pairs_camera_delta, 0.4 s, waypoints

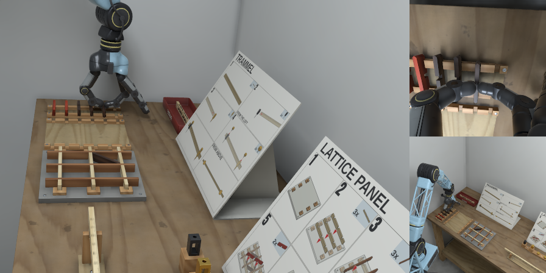R -302 -91 1613, -17 92 36, 96 6 28, 0, tips 0 -15 158, 30 121 160, 0 9 161, -30 121 160. Camera 569, 11 -92 -38

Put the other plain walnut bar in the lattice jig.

position x=+1 y=-8 z=-3 grip=-1 thumb thumb_x=+0 thumb_y=+9 thumb_z=-6 index index_x=+0 index_y=-13 index_z=+10 middle middle_x=+0 middle_y=-15 middle_z=-9 ring ring_x=+0 ring_y=-12 ring_z=+9
